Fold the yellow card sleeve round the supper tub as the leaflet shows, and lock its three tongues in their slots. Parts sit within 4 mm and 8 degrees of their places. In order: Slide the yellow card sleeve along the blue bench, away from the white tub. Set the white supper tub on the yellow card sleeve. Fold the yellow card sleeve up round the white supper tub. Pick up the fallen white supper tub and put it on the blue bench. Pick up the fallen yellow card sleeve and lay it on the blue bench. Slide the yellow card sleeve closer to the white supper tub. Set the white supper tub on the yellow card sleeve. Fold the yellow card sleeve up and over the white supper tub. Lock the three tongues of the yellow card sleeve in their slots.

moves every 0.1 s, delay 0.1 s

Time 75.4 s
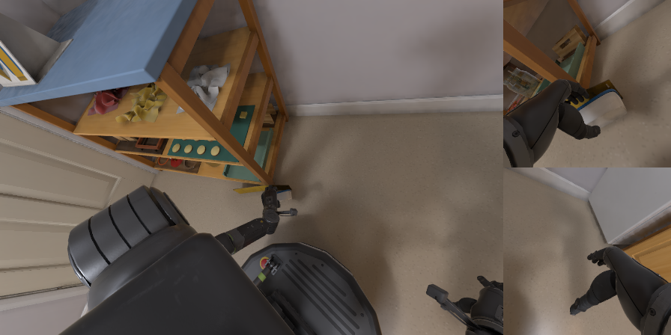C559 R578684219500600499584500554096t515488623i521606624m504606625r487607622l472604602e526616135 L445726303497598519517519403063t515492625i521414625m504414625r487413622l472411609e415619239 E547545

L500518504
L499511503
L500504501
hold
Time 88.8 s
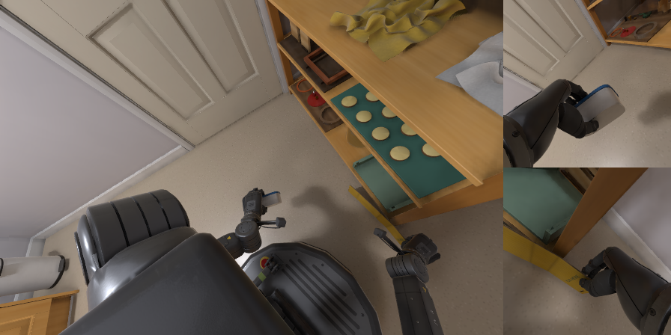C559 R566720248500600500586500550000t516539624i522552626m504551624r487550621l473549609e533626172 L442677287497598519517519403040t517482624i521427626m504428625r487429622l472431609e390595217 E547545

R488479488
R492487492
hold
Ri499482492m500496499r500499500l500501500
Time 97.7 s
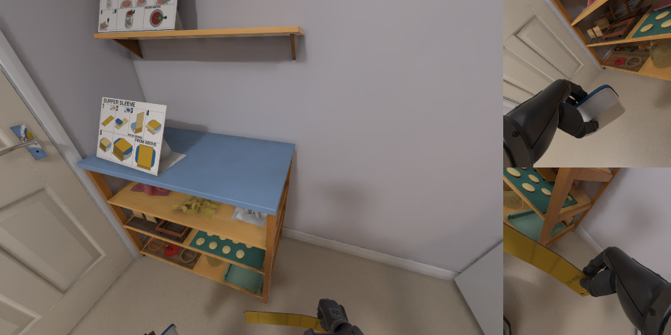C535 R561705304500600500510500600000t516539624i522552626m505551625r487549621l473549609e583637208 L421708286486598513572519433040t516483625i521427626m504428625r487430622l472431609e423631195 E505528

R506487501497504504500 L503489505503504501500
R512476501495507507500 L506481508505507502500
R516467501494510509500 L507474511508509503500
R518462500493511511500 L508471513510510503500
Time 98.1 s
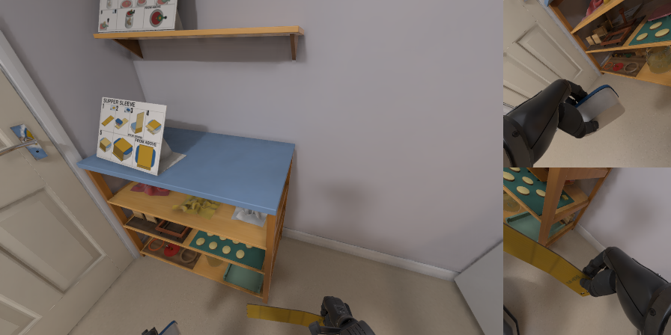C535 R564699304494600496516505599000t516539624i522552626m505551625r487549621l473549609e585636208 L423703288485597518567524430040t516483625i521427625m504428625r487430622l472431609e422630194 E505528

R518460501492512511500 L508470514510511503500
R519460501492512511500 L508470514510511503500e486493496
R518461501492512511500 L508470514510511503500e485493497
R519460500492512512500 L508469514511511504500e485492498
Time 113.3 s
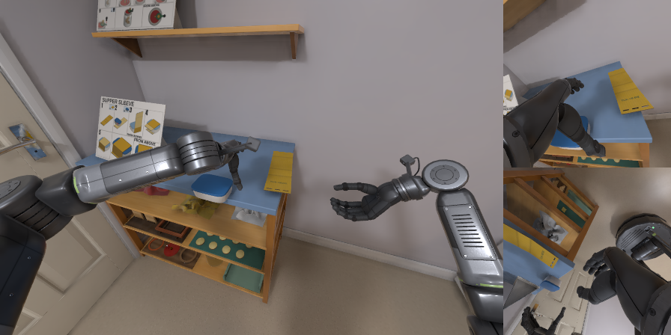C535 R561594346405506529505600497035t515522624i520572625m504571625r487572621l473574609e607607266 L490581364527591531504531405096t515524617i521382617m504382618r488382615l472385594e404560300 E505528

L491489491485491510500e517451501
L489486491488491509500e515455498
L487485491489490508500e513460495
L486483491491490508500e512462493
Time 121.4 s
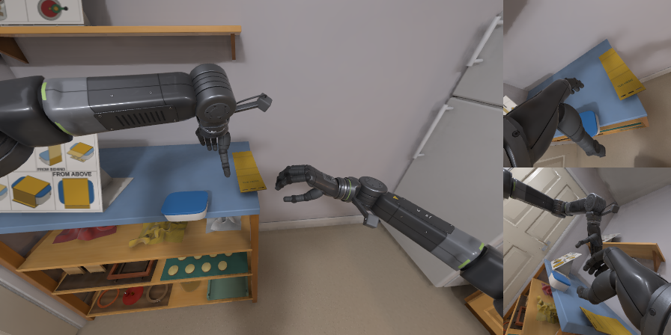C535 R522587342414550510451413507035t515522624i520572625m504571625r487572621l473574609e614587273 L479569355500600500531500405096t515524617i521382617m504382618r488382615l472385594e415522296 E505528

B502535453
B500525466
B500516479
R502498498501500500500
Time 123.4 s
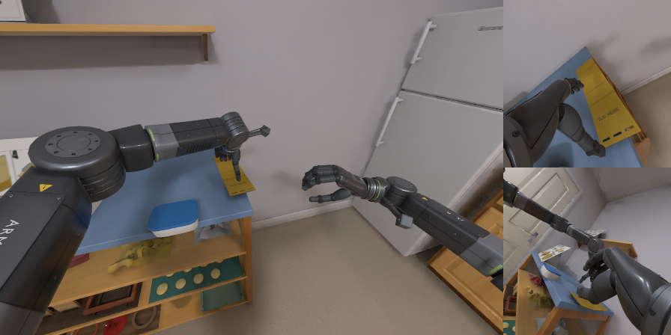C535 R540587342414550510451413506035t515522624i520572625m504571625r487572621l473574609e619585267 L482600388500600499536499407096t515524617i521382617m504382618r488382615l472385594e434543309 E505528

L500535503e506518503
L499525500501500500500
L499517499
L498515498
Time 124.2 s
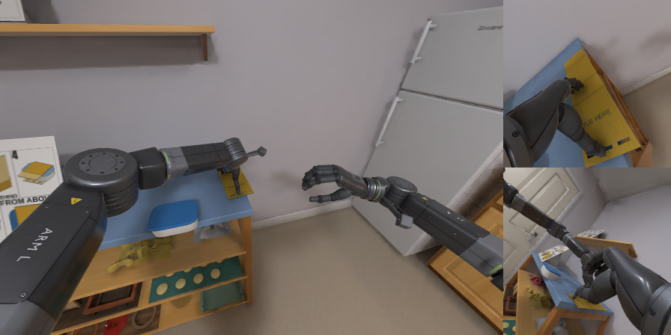C535 R540587342414550510451413506035t515522624i520572625m504571625r487572621l473574609e619585267 L478617391500600501536501407096t515524616i521382617m505380617r488382615l472385594e433552310 E505528

L465502492499502499500t500500499e469496493
L465502492499503499500e470497493
L467502492m497502502e471498491
L471502492498502500500e477498492
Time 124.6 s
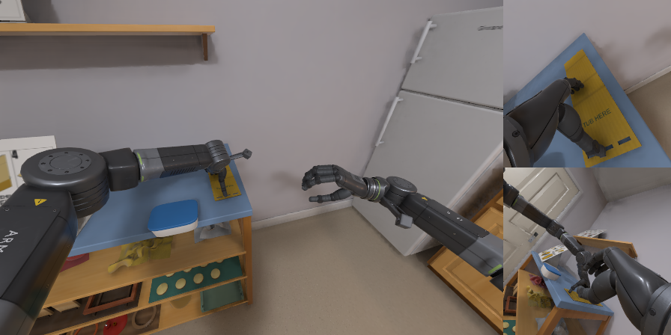C535 R540587342414550510451413506035t515522624i520572625m504571625r487572621l473574609e619585267 L468617389500600501533501406096t515524616i521382617m505381617r488382615l472385594e421550307 E505528

L480502494t501500500m497503502e486500495
Lt502500500
Lt500500501m498504502
Lm498505502
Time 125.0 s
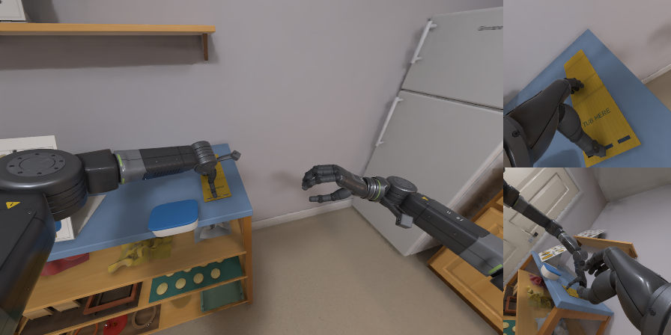C535 R540587342414550510451413506035t515522624i520572625m504571625r487572621l473574609e619585267 L460617387500600501530501405096t516524616i521382617m504380618r488382615l472385594e415550305 E505528

hold
L497496498t499502499i500499499m498503501r500498498l500499499
L497485498t498502499
L498472496t499501499m499502500
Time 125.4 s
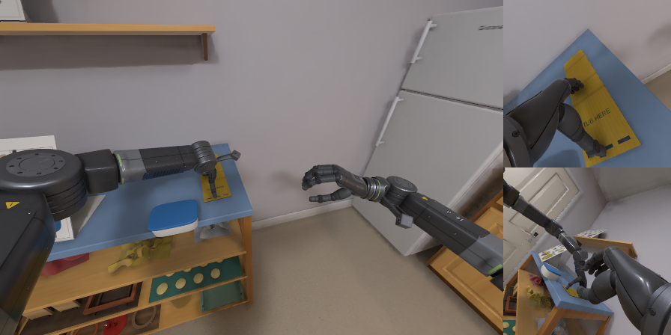C535 R540587342414550510451413506035t515522624i520572625m504571625r487572621l473574609e619585267 L459617387500600501530501405096t515525616i521382617m503381618r488381615l472385594e415549305 E505528

L499462492501500500500m501499499
L499460482502501500500t501500500m502498499e487478490
L497461470503501501500e480475485
L492469459504501501500m501498499e472480480
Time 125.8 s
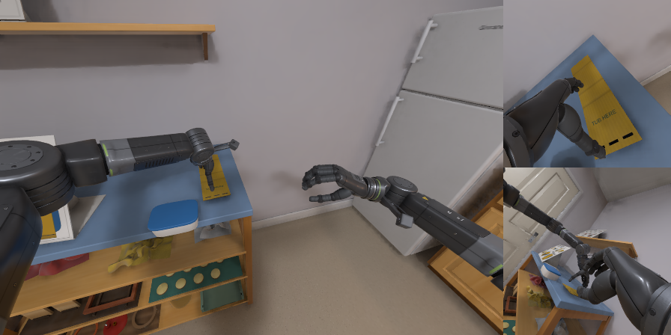C535 R540587342414550510451413506035t515522624i520572625m504571625r487572621l473574609e619585267 L459605384500600502530502405096t515526615i521381616m503382618r488380613l472385594e412543302 E505528

L487480452504501501500e465485475
L481493449504501501500
L477500448504502501500
L476503448504502502500
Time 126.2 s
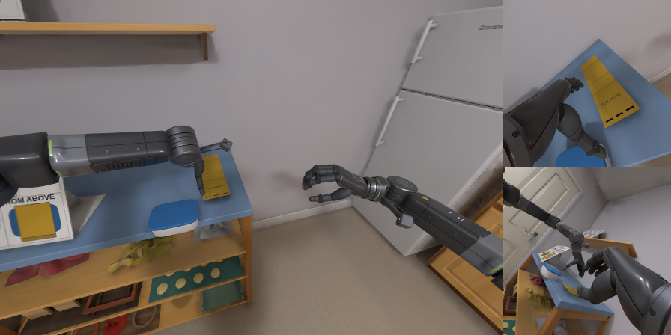C535 R540587342414550510451413506035t515522624i520572625m504571625r487572621l473574609e619585267 L456597370499600507529507405096t515526615i521381616m504380617r488380613l472385594e399537293 E505528

L476503448504501501500
L478504452503501501500e469508470
L482503460503501501500e476506474
L488502474
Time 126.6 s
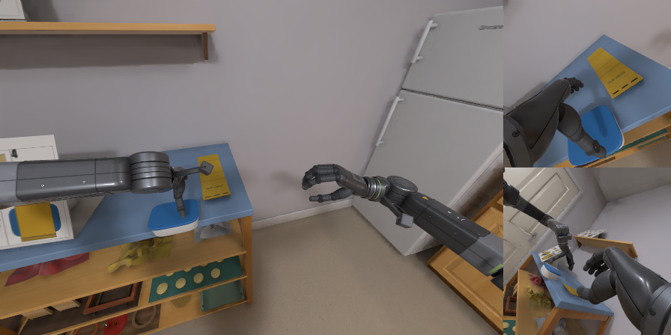C535 R540587342414550510451413506035t515522624i520572625m504571625r487572621l473574609e619585267 L446598348497599514527514405096t515526615i521381616m504380617r488380613l472385594e385540281 E505528

L494501487
hold
hold
hold
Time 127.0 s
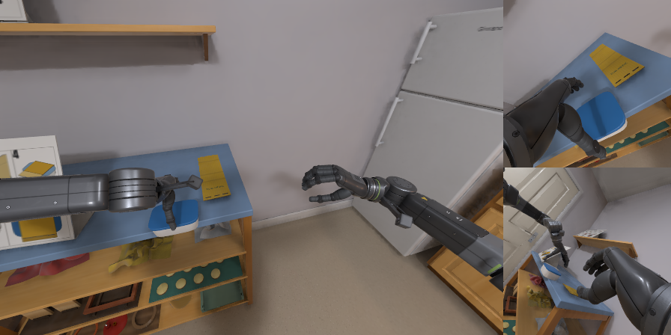C535 R540587342414550510451413506035t515522624i520572625m504571625r487572621l473574609e619585267 L443599342496599515526516405096t515526615i521381616m504380617r488380613l472385594e381541276 E505528

hold
hold
L499508500
L498518501
L498524500
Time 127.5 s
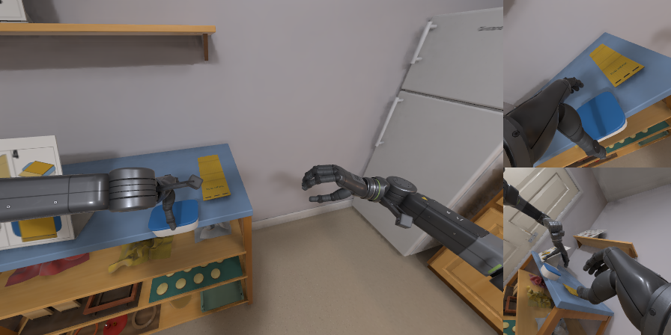C535 R540587342414550510451413506035t515522624i520572625m504571625r487572621l473574609e619585267 L443599342496599515526516405096t515526615i521381616m504380617r488380613l472385594e381542276 E505528

L499525499
L499523499
L500521499e503506506
L500512499
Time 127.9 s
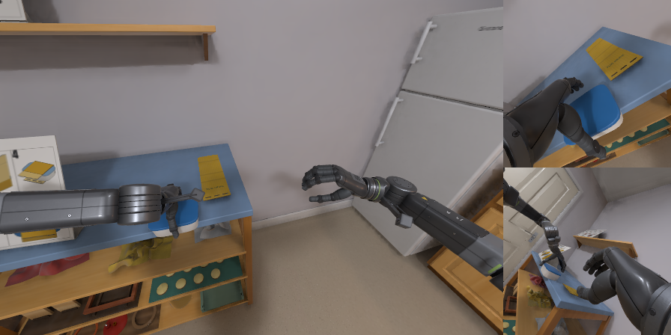C535 R540587342414550510451413506035t515522624i520572625m504571625r487572621l473574609e619585267 L442609342496599515526515405096t515526615i521381616m504380617r488380613l472385594e381546278 E505528

L500504499
hold
hold
L500499499t500495503i500505504m500506504r500505504l500505504
Lt500488507i500511507m500511507r500511507l500510508
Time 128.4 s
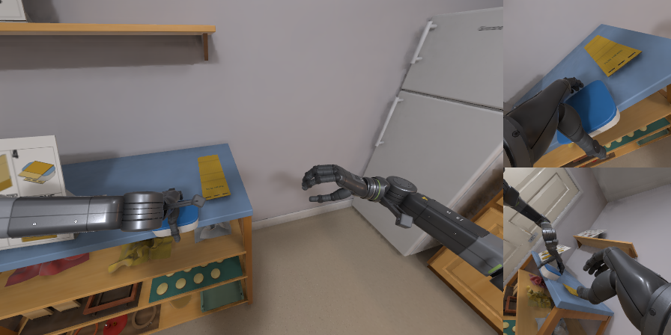C535 R540587342414550510451413506035t515522624i520572625m504571625r487572621l473574609e619585267 L442613342496599515526515405096t515526615i521381616m504380617r488380613l472385594e381546279 E505528

Lt500488507i500512508m500512508r500512507l500511508
Li500513506m500512505r500513505l500510506
Lt500492503i500501500m500513502r500512503l500510506
Lt500497501m500513500r500510501
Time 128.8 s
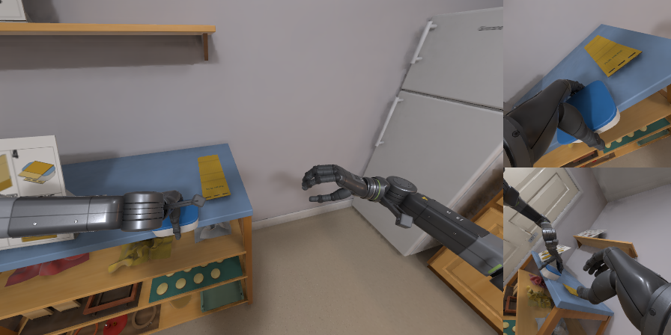C535 R540587342414550510451413506035t515522624i520572625m504571625r487572621l473574609e619585267 L442613342496599515526516405096t515516622i521389622m504391624r488390620l472395602e381546279 E505528

Lm500512500r500501501l500504502
Lt499489503i500505502m500500501r500502501l501500500
L500500499500500500500t499475506i500512504m500502501r500504501
Lt500462505i500518505m500506501
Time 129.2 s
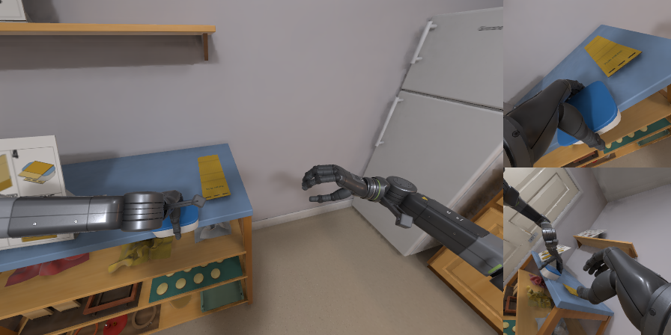C535 R540587342414550510451413506035t515522624i520572625m504571625r487572621l473574609e619585267 L442612342496599515526516405096t516515622i521391622m504400625r487396622l472400605e381546279 E505528

Lt500463504i499519505m500511500r500506501l500502501
L499498500r501508502
L499488500t498469502i500521505m501513500r501509502
L501476501
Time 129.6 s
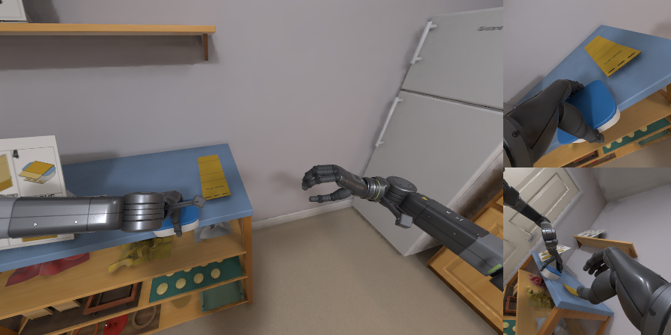C535 R540587342414550510451413506035t515522624i520572625m504571625r487572621l473574609e619585267 L442612342496599516526516405096t517506625i520390622m503398625r487395621l472399604e381546279 E505528

L507468509t497470502r501508502
L513469519
L521479532500499501500e527483525
L527488542500498501500e536486533
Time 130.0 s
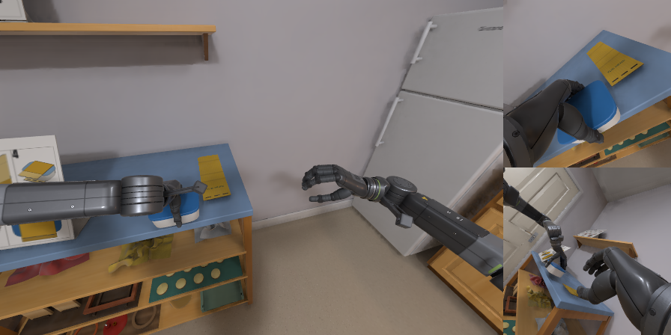C535 R540587342414550510451413506035t515522624i520572625m504571625r487572621l473574609e620585267 L444603346496599515526516405096t516507624i521392623m504398625r487396622l472400605e383543280 E505528

L530495546500498500500t497470503e541491535
L530497547500498500500e542496533
L529496547501498500500e541500530
L528496545501498500500e542501528
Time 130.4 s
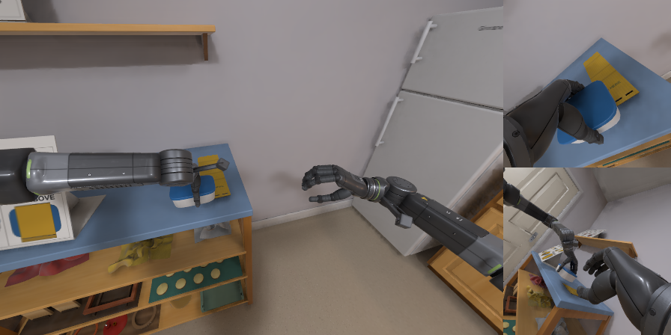C535 R540588342414550510451413506035t515522624i520572625m504571625r487572621l473574609e619585267 L453601360495599514528515405096t515508624i521392623m504398625r487396622l472400605e397539292 E505528

L524496539
L519496531501499500500
L511497517
hold
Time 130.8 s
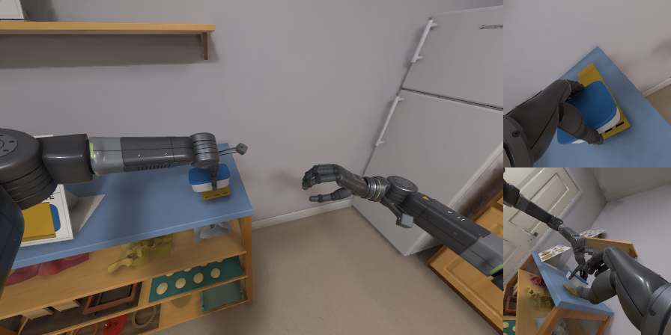C535 R540587342414550510451413506035t515522624i520572625m504571625r487572621l473574609e619584266 L464600378495599514530515406096t515508624i521392623m504398625r488396622l472400605e411539301 E505528

hold
hold
L499498499501500500500
hold
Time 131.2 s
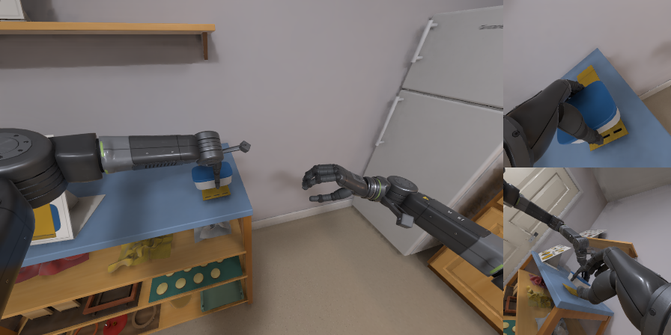C535 R540587342414550510451413506035t515522624i520572625m504571625r487572621l473574609e619584266 L465600380495599514531515406096t515508624i521392623m504398625r488395622l472400605e413540302 E505528

hold
L499504502
L499509505t498470503m501513501l499502501
L499514505
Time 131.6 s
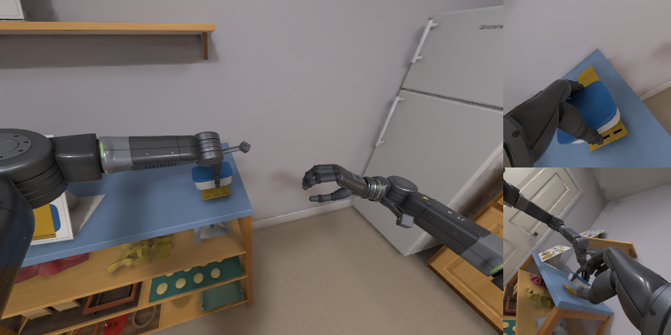C535 R540587342414550510451413506035t515522624i520572625m504571625r487572621l473574609e619584267 L465600380495599515531516406096t515508624i521392623m504398625r488395622l472400605e413540302 E505528

L499514502
L499514499
L499512498
L499510498e501504501
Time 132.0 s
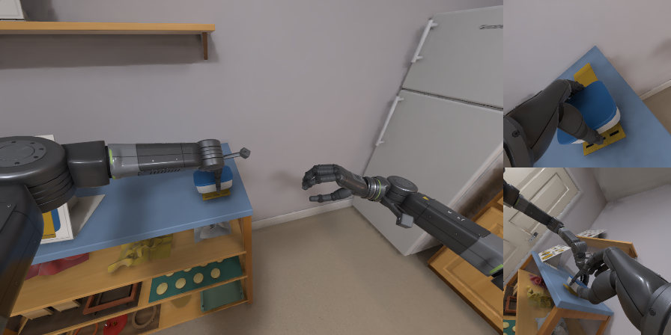C535 R540587342414550510451413506035t515522624i520572625m504571625r487572621l473574609e619584266 L465607382494599515531516406096t515508624i521392623m504398626r488395622l471401605e414544303 E505528

L499507499e502502501
L500505499e502502501
L500503499e503503502
Le501503501
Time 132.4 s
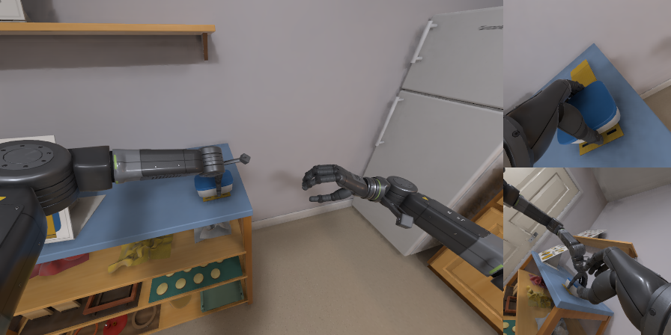C535 R540587342414550510451413506035t515522624i520572625m504571625r487572621l473574609e619585267 L465611382495599515531516406096t515508624i521392623m504398626r488395622l471401605e414545304 E505528

hold
hold
L499500499t499478503i500515504m500510500r501506501l500501500
L499499499t499493502i500505502m500503501r500502501
L499490499t500501500i500499500m500499500r500499500l500499500
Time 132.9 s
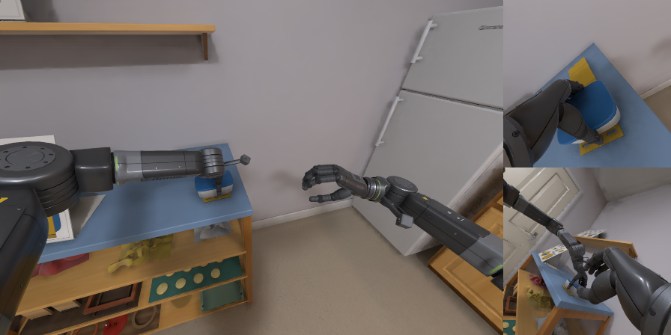C535 R540587342414550510451413506035t515522624i520572625m504571625r487572621l473574609e619585267 L465611382495599515531516406096t515508624i521392623m504398626r488395622l471401605e414546304 E505528

L499480499i500499499m500499500r500499500
L499471500500500499500t500498501i500499499m500499500r500498500l500498499e500485497
L499470501498500499500t500499501i500499499m500498500r500498499l500498499
L496474506494499498500t500503499i500495497m500494498r500495497l500495497
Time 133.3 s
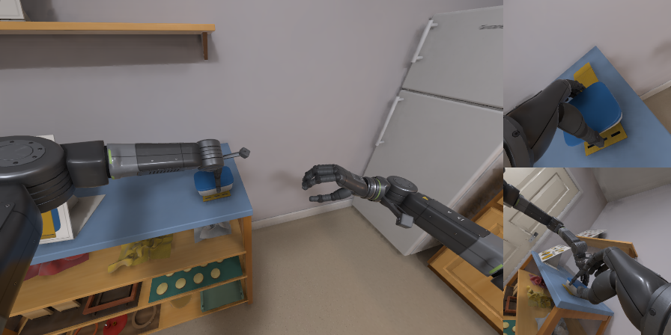C535 R540587342414550510451413506035t515522624i520572625m504571625r487572621l473574609e619584266 L465606382495599515531516406096t515512623i521390622m504396626r488393621l471400605e414543303 E505528

L493480512490499497500t500512494i500489493m500489494r500492495l500488492
L492488513489499496500t500514493i500487491m500486492r500488493l501489492
L494493510492500497500t503511493i500491494m500490493l501492494
L496496504496500498500t501505496i500498498l500494495
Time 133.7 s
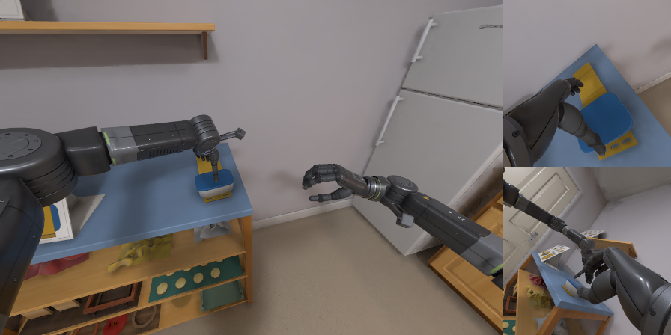C535 R540587342414550510451413506035t515522624i520572625m504571625r487572621l473574609e619584267 L463597386499600503532503405096t515523618i521378614m504384620r487383616l472388597e416540303 E505528

Lt499502498i500502502
Lt498500499i500504503
L500499499500500500500
hold
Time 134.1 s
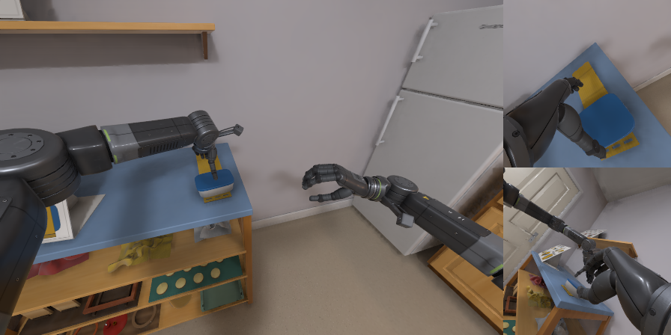C535 R540587342414550510451413506035t515522624i520572625m504571625r487572621l473574609e619584267 L462597386500600501532500405096t515526615i521380615m504381617r487380614l472384593e417540303 E505528

hold
L499499499
B503501500
B512505499
B525511497
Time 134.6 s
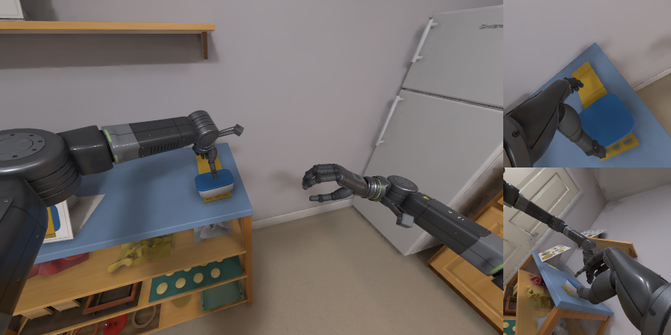C535 R540587342414550510451413506035t515522624i520572625m504571625r487572621l473574609e619584267 L462597387500600500532500405096t515525615i521381616m504381617r487380614l472383593e417541304 E505528

B537517496
B546521496
B552524495
B553524495
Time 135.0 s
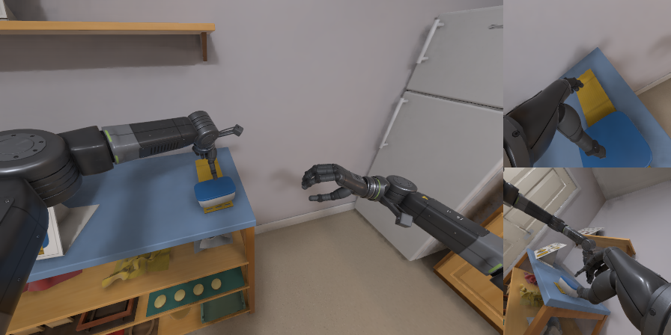C535 R539587342414550510451413506035t515522624i520572625m504571625r487572621l473574609e619585268 L462597387500600501532500405096t515525615i521381616m504381617r487380614l472383593e416541304 E505528

B548522495
B541518496
B531514497
B519509498
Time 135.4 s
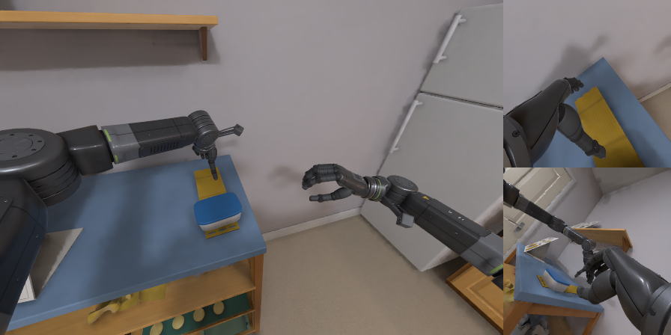C535 R540587341414550510450413506035t515522624i520572625m504571625r487572621l473574609e619584267 L463597386500600500532500405096t515525615i521381616m504381617r487380614l472383593e417540304 E505528

hold
hold
hold
hold
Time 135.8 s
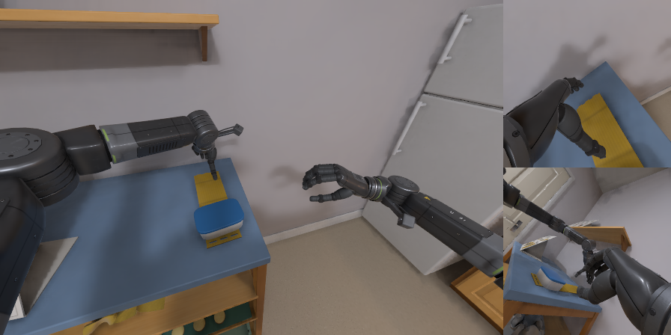C535 R540586341414550510450413506035t515522624i520572625m504571625r487572621l473574609e620584265 L462596386500600500532500405096t515525615i521381616m504381617r487380614l472383593e416540302 E505528

hold
hold
hold
hold
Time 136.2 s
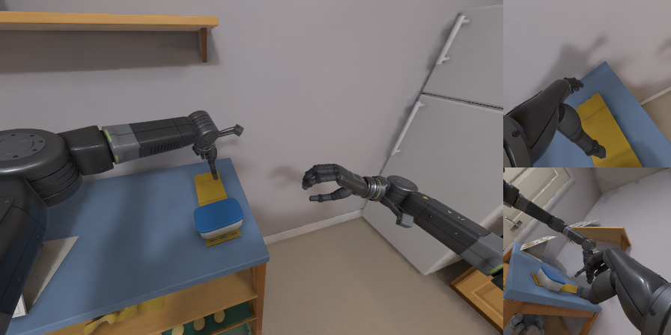C535 R540587342414550510451413506035t515522624i520572625m504571625r487572621l473574609e619584266 L462597387500600500532500405096t515525615i521381616m504381617r487380614l472383593e417541303 E505528

hold
hold
hold
Rt502501500i501502500
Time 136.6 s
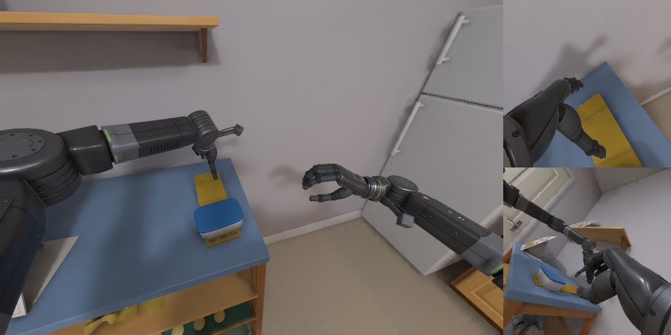C535 R540587342414550510451413506035t515522624i520572625m504571625r487572621l473574609e619584267 L462597387500600500532500405096t515525615i521381616m504381617r487380614l472383593e417541304 E505528

Rt523512499i501512501m500509503r500503501
Rt545532489i503544493m500527504r499516503l498508500
Rt550551472i504557482m500561492r497545496l493521496
Rt528562458i504552476m500565481r496560483l490536487
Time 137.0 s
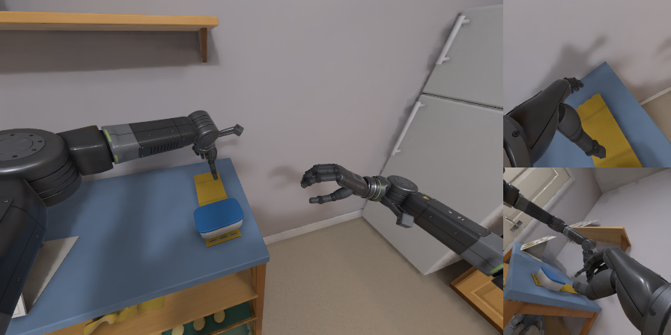C535 R540587342414550510451413506037t538532624i522587626m504581628r487576623l472575609e619584267 L462597387500600500532500405096t515525615i521381616m504381617r487380614l472383593e417541303 E505528

Rt497555459i503532477m500547479r497549479l490538479
Rt487534474l495525484
Rt490513490i500504496
Rt498497504i495484515m500485510r500497502l500501499
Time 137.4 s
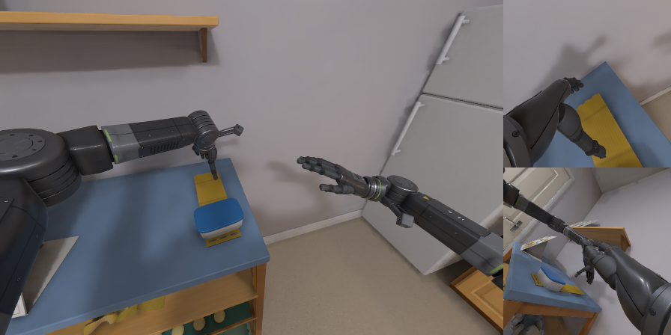C535 R540587342414550510451413506030t562599577i526641600m504646609r483637605l461617591e619584267 L462597387500600500532500405096t515525615i521381616m504381617r487380614l472383593e417541303 E505528

Rt495482512i491452529m500440517r501467516l501484510
Rt485468513i492421526m501405489r504420505l508445512
Rt473457504i496427512m502417456r506409466l514424486
Rt470460494i499455500m504456451r506438448l514439462
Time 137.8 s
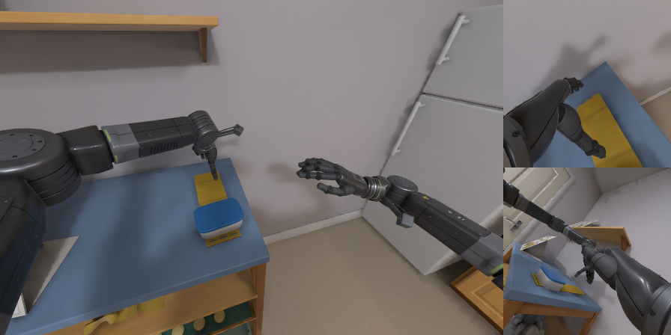C535 R540587342414550510451413506004t556592585i519613621m503609625r484619615l462610596e619584267 L462597387500600500532500405096t515525615i521381616m504381617r487380614l472383593e417541303 E505528

Rt478471492i500483497r503478461
Rt487486497i500494498m500499492
Rt496496499i500496499m500500497r500500495l501499494
R494499499t498498499i501496499l500500496 L498500500499500500500t500497502i500505503m500504503r500505503l500505504
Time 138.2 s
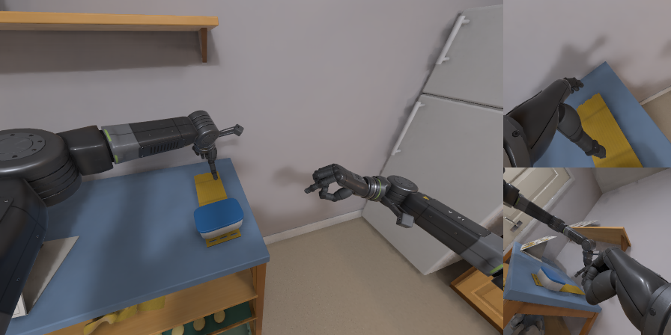C535 R540587342414550510451413506000t523546581i517553626m506544576r490539571l478538564e619584267 L462597387500600500532500405096t515525615i521381616m504381617r487380614l472383593e417541303 E505528

R482501500500500499500i501496499 L496502504496499499500t500490506i500511507m500509507r500511507l500510508
R468504501500499498500l500501498 L493505509492499497500t500488507i500512508m500511508r500513508l500511508
R457506502500499498500 L489508514489498496500i500512506m500512505r500512505l500510507
R451507502500499497500 L487510516487498495500i500514503m500514502r500513502l500509506
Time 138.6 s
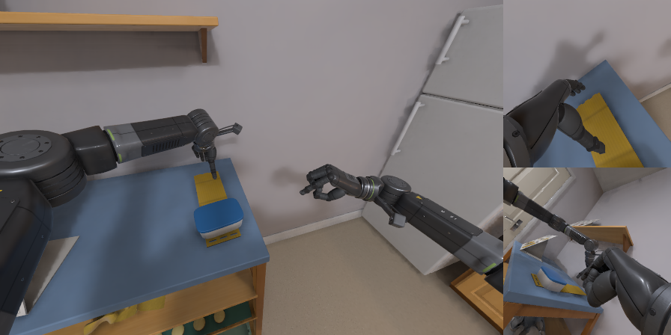C535 R534588342414551510450414506000t522545581i517548625m506544574r490540567l478538560e617585269 L461598388502600495533495406096t515518620i521389622m504388623r487389620l472392600e418542305 E505528

R449507502500499497500 L487510517486498495500t500493503i500513502m500513501r500512500l500508504
R449507502500499497500 L489509516487499495500t500489502i500510500m500512500r500512500l501506503
R450507502500499498500 L491507512490499496500t500489501m500511500r500505500
R452508501500499498500 L493505506493499498500t500488501i500504500m500505500r500506500
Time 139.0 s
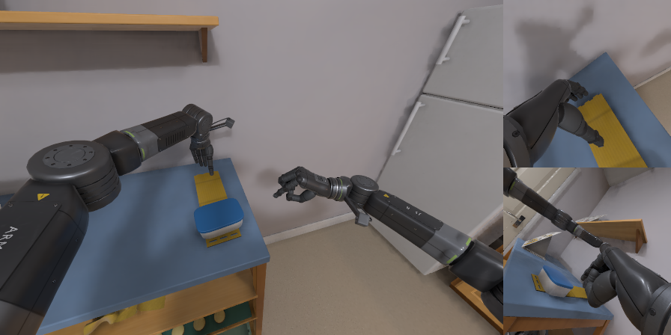C535 R515591343416554508446416505000t521544581i518548625m506544574r490540567l478539560e610587276 L457602394509597477534475409089t515509624i521406626m504404625r488404621l472402606e431549309 E505528

R457510499 L496502501i500504500m500504500r500504500l500503501
R462513497500500498500 Li500501500m500501500l500506503
R468515495500500499500 Lt500492501i500508500m500505500
R473514494 Lt500500499i500501500m500501500
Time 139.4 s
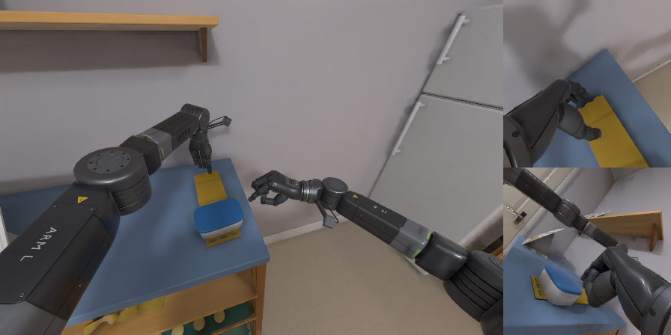C535 R498595343417556507444417505000t521544581i518548625m506544574r490540567l478539560e601589282 L456603396511595471534469411072t515497625i521411626m504411625r488410621l473406607e440552310 E505528

R477515494 Lt500496500i500502500m500502500
R482513495 Lt501483499i500508500m500504500
R489507497 Lt500500499i500498500m500499500
hold
